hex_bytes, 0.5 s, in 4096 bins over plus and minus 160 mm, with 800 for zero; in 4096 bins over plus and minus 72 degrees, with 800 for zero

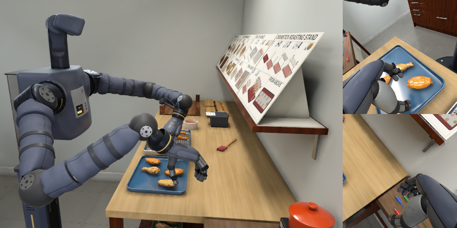R 49 403 723, 13 99 5, 93 -14 33, 54, tips 15 12 125, 21 81 126, 5 81 126, -13 81 121, -27 84 109. L -28 478 1147, -21 97 9, 36 0 93, 53, tips 15 -12 124, 24 -81 125, 6 -81 126, -10 -40 66, -21 -39 59. Base. Camera 1471, 0 28 96, 100 -1 0

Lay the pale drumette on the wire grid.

80080080080080080071F8008008008008008008008008008008008008008008008063168577D788C89F70D800800800800800800800800800800800800800800800800800800
